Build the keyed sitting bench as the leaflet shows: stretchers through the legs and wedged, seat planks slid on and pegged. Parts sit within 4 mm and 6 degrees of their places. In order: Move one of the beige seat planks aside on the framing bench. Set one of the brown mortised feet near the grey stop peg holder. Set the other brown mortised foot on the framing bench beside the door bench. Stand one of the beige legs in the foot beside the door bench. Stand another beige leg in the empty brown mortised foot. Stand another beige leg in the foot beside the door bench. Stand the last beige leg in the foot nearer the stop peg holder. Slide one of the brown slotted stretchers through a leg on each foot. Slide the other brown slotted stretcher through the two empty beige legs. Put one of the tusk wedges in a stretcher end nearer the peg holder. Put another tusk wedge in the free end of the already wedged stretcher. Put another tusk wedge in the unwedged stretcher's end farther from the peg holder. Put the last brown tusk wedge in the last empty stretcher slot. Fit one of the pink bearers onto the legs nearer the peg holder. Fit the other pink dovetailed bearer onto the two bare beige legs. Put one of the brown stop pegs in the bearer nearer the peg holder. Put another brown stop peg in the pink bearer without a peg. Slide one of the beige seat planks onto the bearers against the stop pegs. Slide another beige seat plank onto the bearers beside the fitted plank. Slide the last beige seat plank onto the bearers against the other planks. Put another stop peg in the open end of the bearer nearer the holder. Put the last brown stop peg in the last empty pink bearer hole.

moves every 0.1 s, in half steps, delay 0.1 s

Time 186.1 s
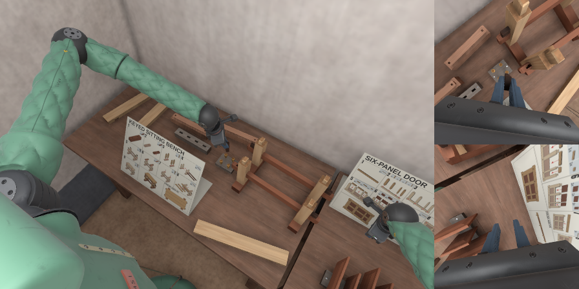C557 R630755316510599510570486570029e601642200 L502749405533594501501501400012e374645434

Re501506509 L520506471500538500500e539494502
L519504474500538500500
L519504474500538500500
L519506474500538500500
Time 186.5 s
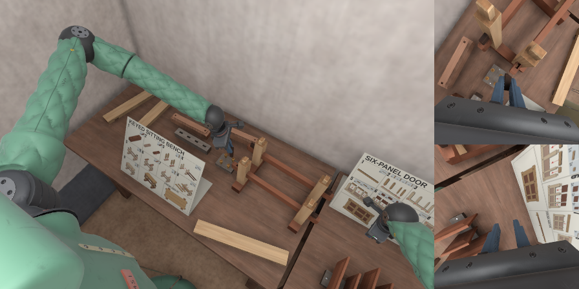C557 R630755316510599510570486570029e601642200 L507750400532594492472502404012e380644435

L519506474500538500500
L518506477500534500500
L513506480500530500500e537502498
L508504483500524500500
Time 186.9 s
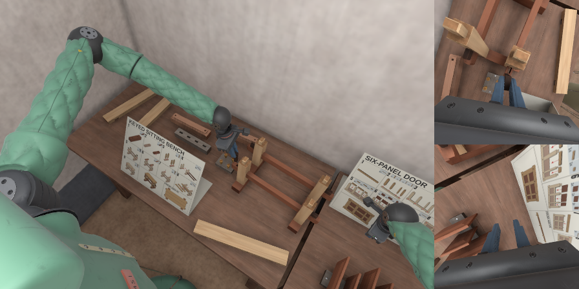C557 R630755316510599510570486570029e601642200 L511752395529594484448501414012e387644435

R497498499 L507502489500518500500
L503502493500510500500
L501502494500506500500
hold
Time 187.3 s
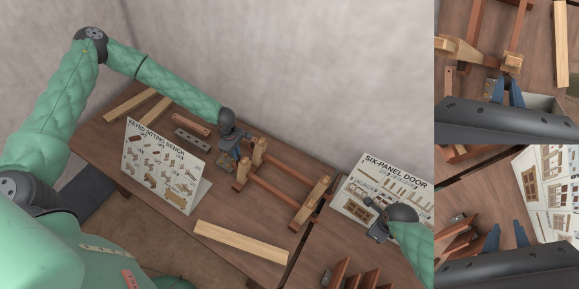C557 R630755316510599510570486570029e601642200 L513752393527594481439501421012e389644434

hold
hold
L499506498
L498512497
L498514497
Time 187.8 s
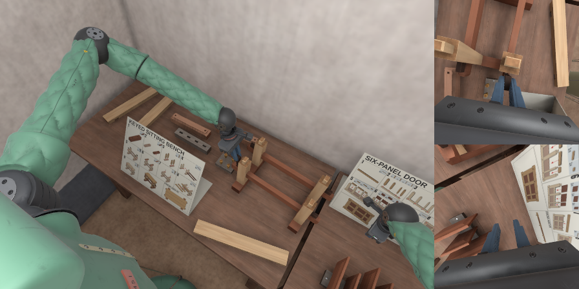C557 R630755316510599510570486570029e601642200 L513753392527594480438501421012e390645434

L499514498
L501524497
L501532497
L499538498
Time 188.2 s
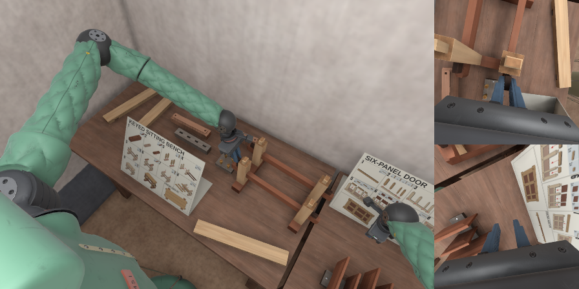C557 R630755316510599510570486570029e601642200 L513757392526594480438501422012e391648434

L500538500e522516498
L499534498e522512498
L499524498e513512499
L497518499e511518498
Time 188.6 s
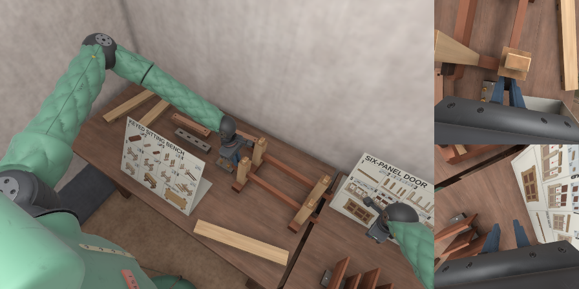C557 R630755316510599510570486570029e601643200 L514765392527594480438501421012e394651434

L497514499
L497510499501500502500
hold
hold
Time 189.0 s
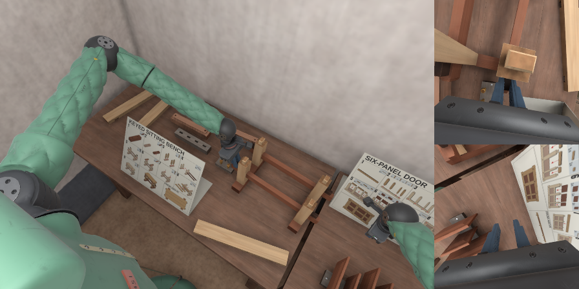C557 R630755316510599510570486570029e601643200 L513767392526595481438501422012e395652434

hold
hold
L499502498500500500517
hold
hold
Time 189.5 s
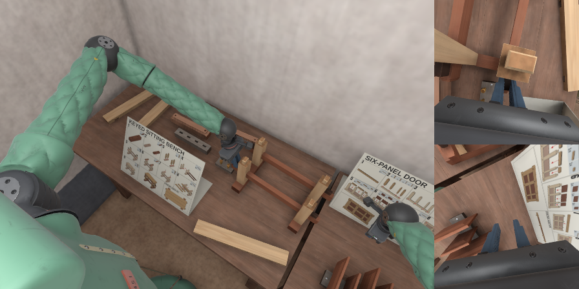C557 R630755316510599510570486570029e601643200 L514767392526595480438501422028e395652434

L497502499
L497500499
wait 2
L496480500
L494460509500500500535
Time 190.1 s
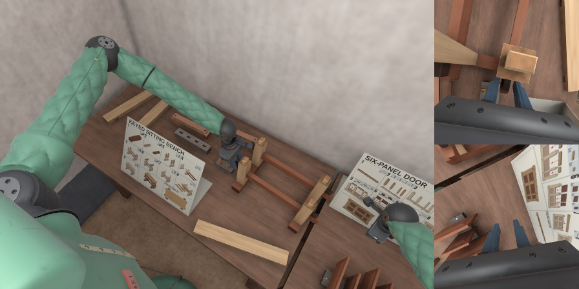C557 R630755316510599510570486570029e601643200 L513767392526595480438501422029e394652434

L493448535503496505500
Re501504509 L495452564506494510500e500462500
L501474589510492515500
L505506603511490517500
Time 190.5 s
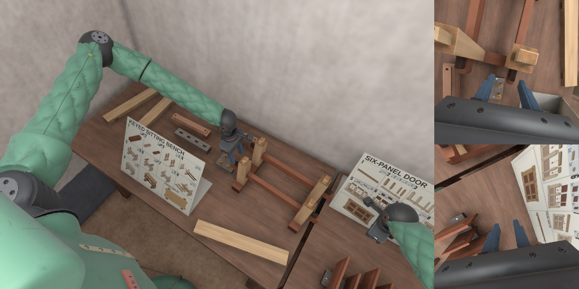C557 R630755316510599510570486570029e601643200 L513757401522596484440500420064e393645434

L507540602510492515500
L507558597507494512500e545524496
Re501498513 L506566593509494511500
L507566590509494511500
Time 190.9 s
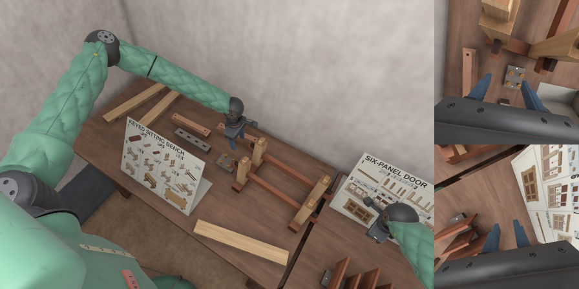C557 R630755316510599510570486570029e601643200 L515766422512599491445499417064e400648433

L507566590508494509500
L504568589508492509500
L504562585508494509500
L505554572505496508500
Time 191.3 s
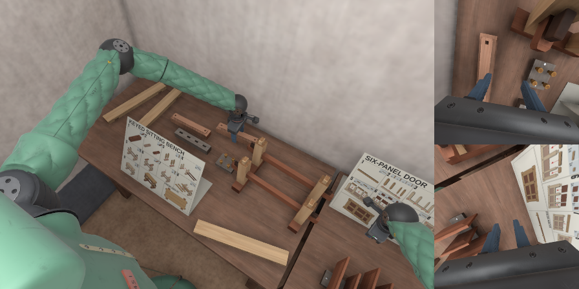C557 R630755316510599510570486570029e601642200 L517778439506600496449499414064e407655432

L503540554506496506500
L502528537505496504500
L500518523e528516492
L500512514
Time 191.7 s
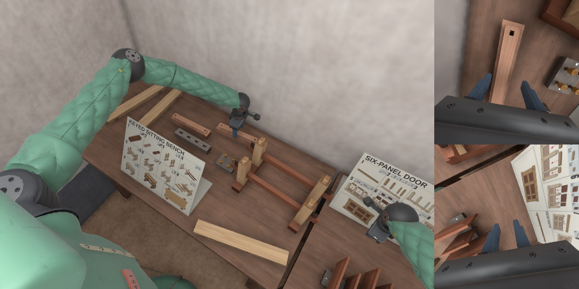C557 R630755316510599510570486570029e601642200 L518787452500600499451499413064e415662430

hold
L497502502501500502500
hold
hold
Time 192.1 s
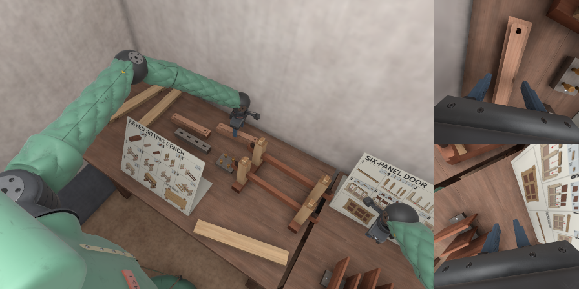C557 R630755316510599510570486570029e601642200 L518788454500600500451500413064e416662429

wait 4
L497500499
hold
hold
L497514499
L497530499
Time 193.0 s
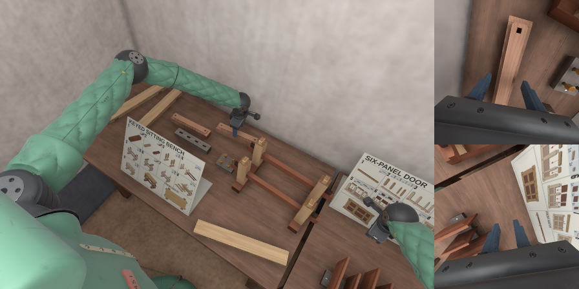C557 R630755316510599510570486570029e601642200 L518789454500600500451500413064e416663429

L497542499
L499542498
L499538498
L499530498e517524489
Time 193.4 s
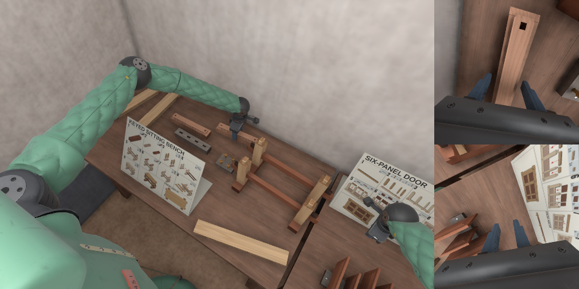C557 R630755316510599510570486570029e601642200 L518798454500600500451499413064e418669428

L499520498e518516491
L499512498
L497506499
hold
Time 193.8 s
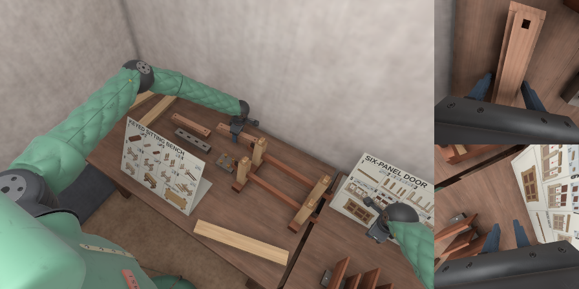C557 R630755316510599510570486570029e601642200 L518801454500600500451500413064e420671427

L497500499502500499460
L497500499502500499460
L497500499500500500460
L499500498500500500460
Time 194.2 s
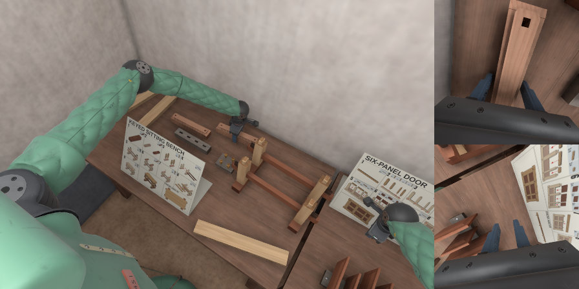C557 R630755316510599510570486570029e601642200 L518801454500600500451500413043e419671427

L499500498500500500460
L499500498500500500490
L497500499500500500490
L497500499500500500490
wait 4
L498480501
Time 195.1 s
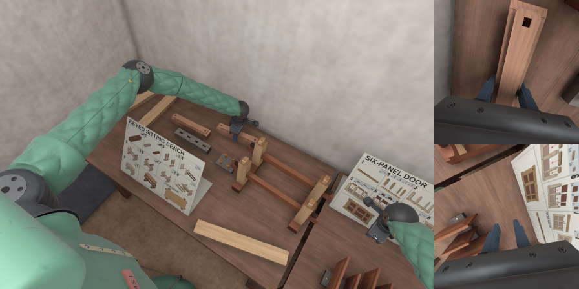C557 R630755316510599510570486570029e601642200 L518801454500600500451500413044e419671427

L497456499500498500500
L497430495500494500500e485456510
L492416486500488500500e480446513
L487400480500478500500e466436514
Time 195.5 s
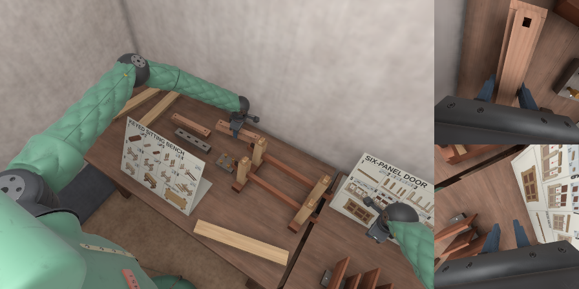C557 R630755316510599510570486570029e601642200 L517788452500600500456500410044e415662430

L479394473500468500500e462432514
L477390467499462498500e461430513
Re501502513 L478394464497460499500e460434508
L478392464498460501500e461436506
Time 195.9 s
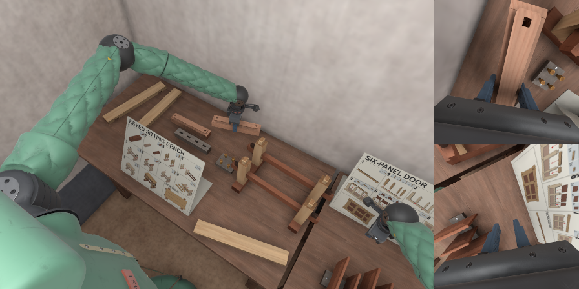C557 R630755316510599510570486570029e601642200 L513766446501600501480501402044e405646433

L479394463498460501500e469440503
L485406460498460501500e477448500
L491418456500460500500e483456499
L501436450500460500500e498464497
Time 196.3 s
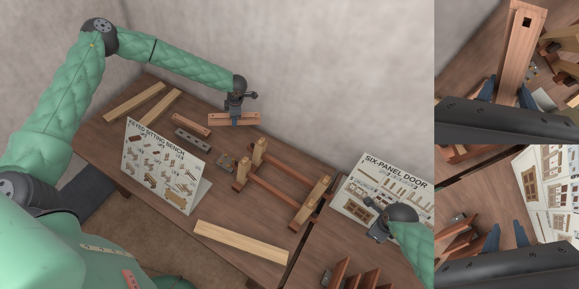C557 R630755316510599510570486570029e601642200 L510746438500600501509501400044e397633433

L510452444498462501500e511472495
L519466441498462501500e527482495
L526476436500460500500e536486494
L531488433500460500500e547488492
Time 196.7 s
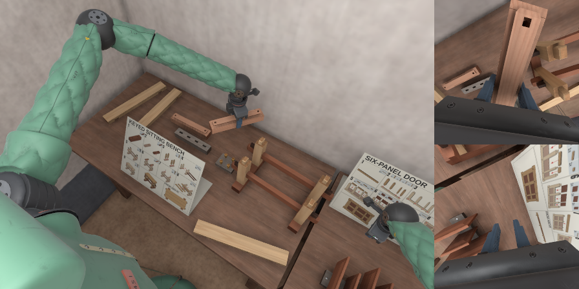C557 R630755316510599510570486570029e601642200 L514738426500600500537500407044e400628432

L535498428500460500500e553492490
L540506425500462500500e564500489
L543510426499462498500e565504487
L540510432499464498500e564504486
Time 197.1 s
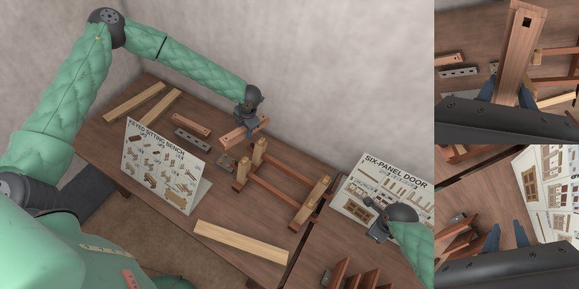C557 R630755316510599510570486570029e601642200 L522739411500600500562500422044e412626430

L535508438500468500500
L526506451500474500500
L517504466500482500500
L509502480499490498500
